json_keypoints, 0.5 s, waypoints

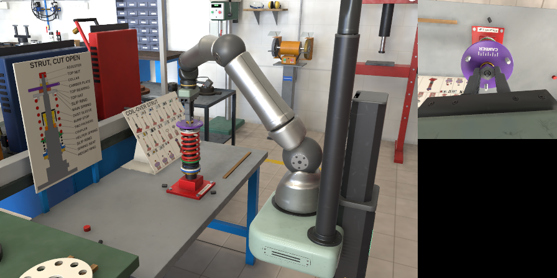R 553 -229 1048, 0 0 -100, -16 99 0, 26. Base. Camera -179 1057 1483, 42 -84 -34, -89 -45 -1
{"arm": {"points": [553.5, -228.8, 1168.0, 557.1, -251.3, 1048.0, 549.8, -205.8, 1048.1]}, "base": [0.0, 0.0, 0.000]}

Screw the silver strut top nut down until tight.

{"arm": {"points": [553.4, -228.8, 1167.1, 558.0, -257.7, 1047.0, 548.8, -199.4, 1047.1]}, "base": [0.0, -0.1, 0.000]}
